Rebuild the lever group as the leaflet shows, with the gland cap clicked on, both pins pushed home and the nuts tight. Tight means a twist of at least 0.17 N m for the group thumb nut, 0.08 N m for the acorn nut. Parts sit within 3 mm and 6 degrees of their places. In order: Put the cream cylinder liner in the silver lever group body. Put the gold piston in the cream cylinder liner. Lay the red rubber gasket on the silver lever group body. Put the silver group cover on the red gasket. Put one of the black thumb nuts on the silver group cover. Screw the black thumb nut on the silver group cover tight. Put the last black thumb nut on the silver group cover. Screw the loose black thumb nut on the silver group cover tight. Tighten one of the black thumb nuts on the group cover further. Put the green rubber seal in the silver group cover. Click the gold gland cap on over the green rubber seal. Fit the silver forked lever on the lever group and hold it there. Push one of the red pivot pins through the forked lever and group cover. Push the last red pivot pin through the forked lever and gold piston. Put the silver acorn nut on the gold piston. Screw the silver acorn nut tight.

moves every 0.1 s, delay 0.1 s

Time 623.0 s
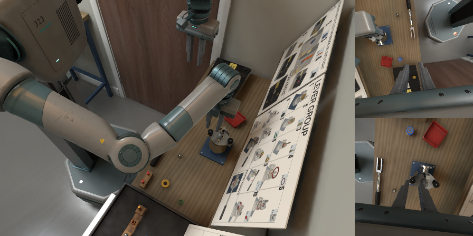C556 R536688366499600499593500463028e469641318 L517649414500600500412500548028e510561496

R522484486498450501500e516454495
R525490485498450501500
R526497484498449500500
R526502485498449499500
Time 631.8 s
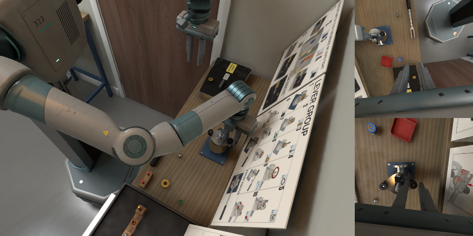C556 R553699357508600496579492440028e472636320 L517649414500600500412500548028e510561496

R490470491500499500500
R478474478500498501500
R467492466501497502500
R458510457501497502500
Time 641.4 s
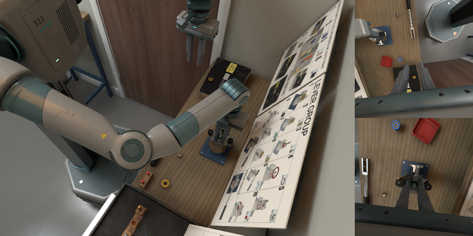C556 R544699362500600501588500453019e471637318 L517649414500600500412500548028e510561496

hold
hold
R499498500
hold
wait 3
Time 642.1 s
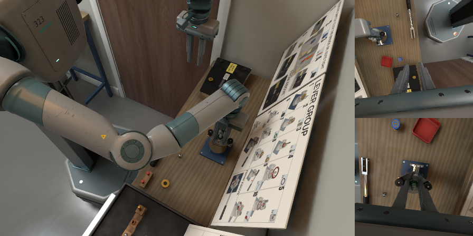C556 R544700362500600500588501453027e470637318 L517649414500600500412500548028e510561496

R499498500
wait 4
R499477500
R496459498
R481456487500498500500
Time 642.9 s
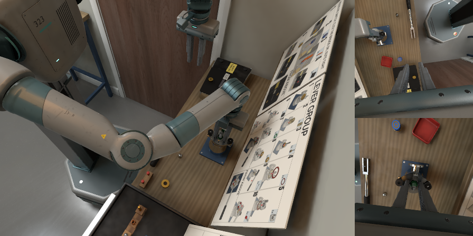C556 R544697362500600501588500453027e471637318 L518649414500600500412500547028e510561496

R462471474500495500500
R447492463500494500500
R440505458500493500516
R438513456500493501500
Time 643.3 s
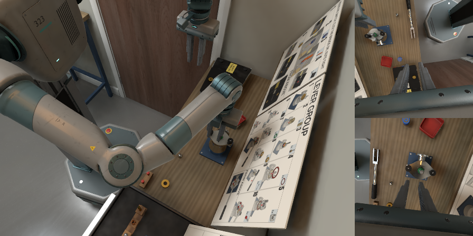C556 R533688354501600500590499457028e466635306 L517649414500600500412500548028e510561496

R437515457500493501500
R438516457500493501500
R437516457500493501500
R437516457500493501500
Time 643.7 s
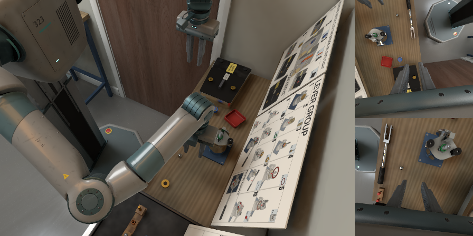C556 R514693340501600500593499464043e451640288 L517649413500600500412500548028e510561496

R438518458500493502500
R445528463500493501500
R455540469500493501500
R470551480500494501500
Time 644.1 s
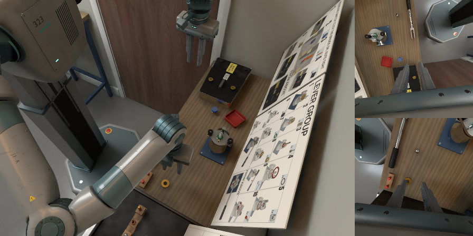C556 R495700327501600500596499471043e432642274 L517649413500600500412500548028e510561496

R484554490500495501500
R493540497500496501500
hold
R499507500
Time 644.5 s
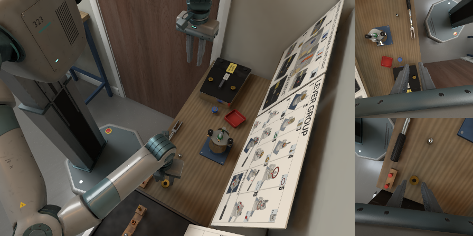C556 R490715323499600500597501477043e422648271 L517649413500600500412500547028e510561496

hold
hold
hold
R500509501
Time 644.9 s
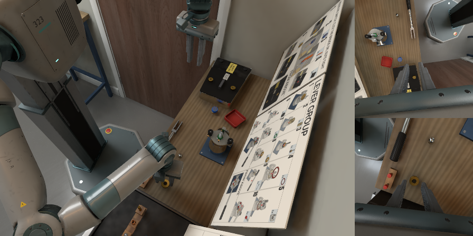C556 R490716323500600500597500477043e422649271 L517649413500600500412500548028e510561496

R500518502
R500523503
R500520502
R499513501
